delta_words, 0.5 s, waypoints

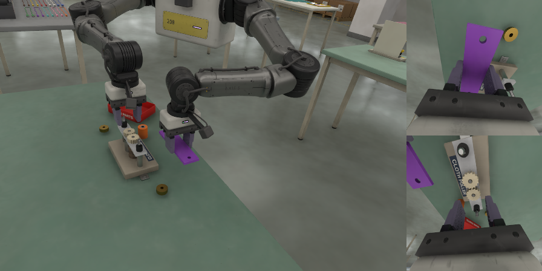R -177 403 669, 0 100 0, -86 0 -52, 43. L -26 440 611, 0 100 0, -86 0 -51, 43. Base. Camera 539, 5 55 83, 100 -9 0

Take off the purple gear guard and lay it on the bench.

R right 8 down 12 near 10 cw 1 L right 36 down 78 near 8 tipaway 0 close 10 B500500500
